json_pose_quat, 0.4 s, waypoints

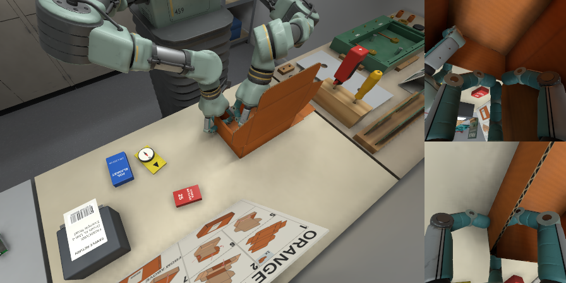R 460 -110 22, 12 12 -99, 99 -10 11, 20, tips 0 -17 130, 17 6 130, -16 10 130. L 558 -87 103, 16 -28 -95, 50 85 -16, 6, tips 0 19 133, 7 -3 134, -6 -2 134. Base. Camera 807 -365 578, -46 30 -84, 54 84 1
{"right": {"position": [0.460, -0.110, 0.022], "rotation": [0.004, -0.735, -0.672, -0.085], "gripper": 0.020, "thumb": [0.000, -0.017, 0.130], "index": [0.017, 0.006, 0.130], "middle": [-0.016, 0.010, 0.130]}, "left": {"position": [0.558, -0.087, 0.103], "rotation": [0.116, 0.249, 0.955, -0.116], "gripper": 0.006, "thumb": [0.000, 0.019, 0.133], "index": [0.007, -0.003, 0.134], "middle": [-0.006, -0.002, 0.134]}, "base": [0.000, 0.000, 0.000]}

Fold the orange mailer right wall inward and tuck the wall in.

{"right": {"position": [0.460, -0.110, 0.021], "rotation": [0.005, -0.735, -0.673, -0.085], "gripper": 0.004, "thumb": [0.000, -0.008, 0.124], "index": [0.000, 0.000, 0.117], "middle": [0.000, 0.002, 0.119]}, "left": {"position": [0.559, -0.112, 0.093], "rotation": [0.122, 0.243, 0.954, -0.121], "gripper": 0.000, "thumb": [0.000, 0.011, 0.132], "index": [0.003, -0.002, 0.133], "middle": [-0.004, -0.002, 0.133]}, "base": [0.000, 0.000, -0.001]}
